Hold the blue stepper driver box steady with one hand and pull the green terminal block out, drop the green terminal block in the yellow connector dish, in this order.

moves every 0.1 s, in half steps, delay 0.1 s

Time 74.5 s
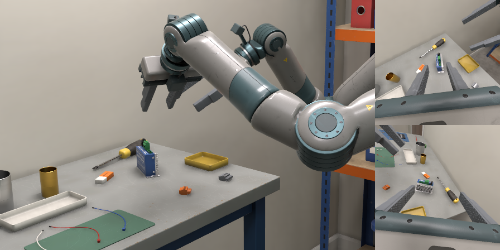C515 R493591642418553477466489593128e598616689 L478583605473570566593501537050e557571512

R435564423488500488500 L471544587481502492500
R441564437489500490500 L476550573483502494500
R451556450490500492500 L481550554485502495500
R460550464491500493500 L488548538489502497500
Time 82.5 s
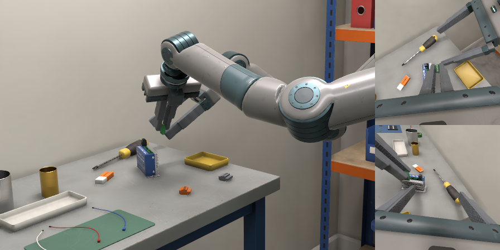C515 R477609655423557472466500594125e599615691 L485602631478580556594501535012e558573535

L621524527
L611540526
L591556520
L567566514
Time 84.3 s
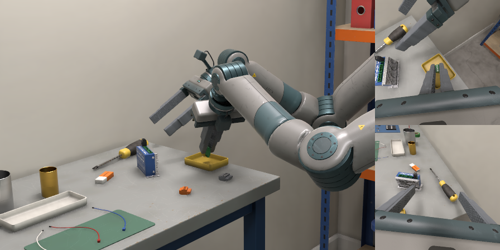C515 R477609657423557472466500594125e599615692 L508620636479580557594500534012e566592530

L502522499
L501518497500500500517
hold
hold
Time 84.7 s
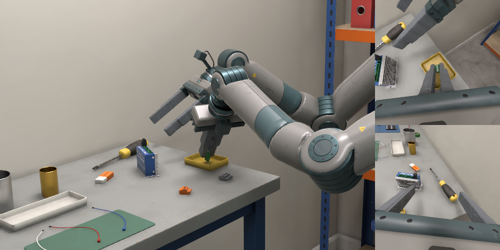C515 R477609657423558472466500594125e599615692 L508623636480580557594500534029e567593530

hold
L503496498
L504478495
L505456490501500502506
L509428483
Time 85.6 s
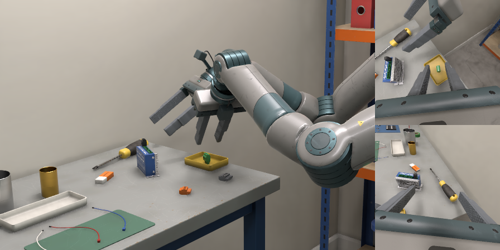C515 R477609657423557472466500594125e600615692 L510609632479580557594500534049e563586525

L513432471
L509454480
hold
hold
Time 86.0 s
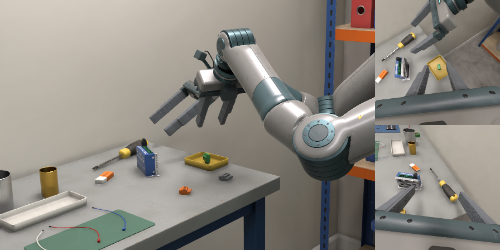C515 R477609657423557472466500594125e599615692 L511599628479579557594501534049e561583523

hold
hold
hold
hold
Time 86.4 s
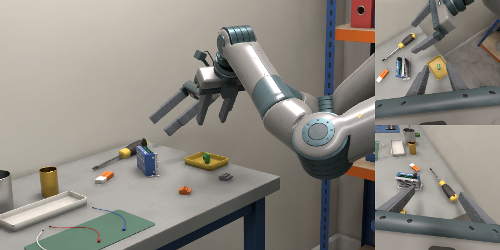C515 R477609657423557472466500594125e599615692 L511598628479580557594501534049e561583523

hold
hold
hold
hold
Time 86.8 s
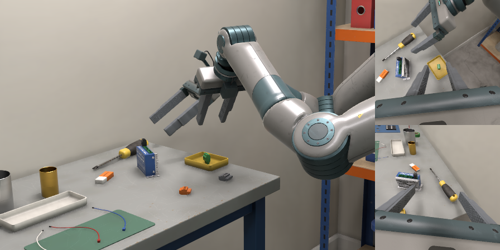C515 R477609657423557472466500594125e599615692 L511598628479580557594501534049e561583523

hold
hold
hold
hold
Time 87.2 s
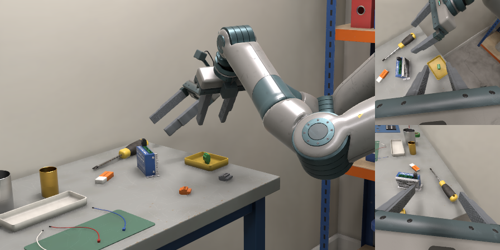C515 R477609657423557472466500594125e599615692 L511598628479580557594501534049e561583523

done
